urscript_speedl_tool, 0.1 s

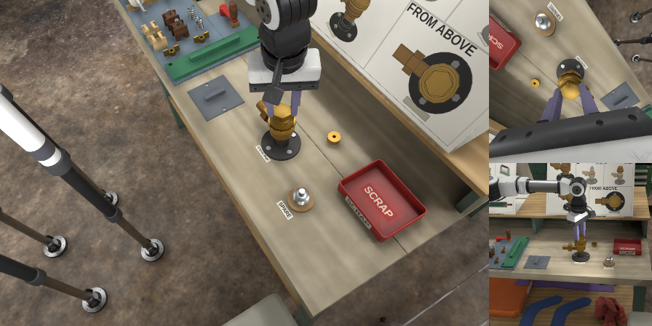R 33 507 410, 0 100 1, -100 0 1, 32. Camera 623, -6 86 51, 100 7 0

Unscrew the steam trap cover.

speedl(in_tool([0.000, 0.000, 0.000, 0.00, 0.00, 0.00]), a=5)
rq_move(148)
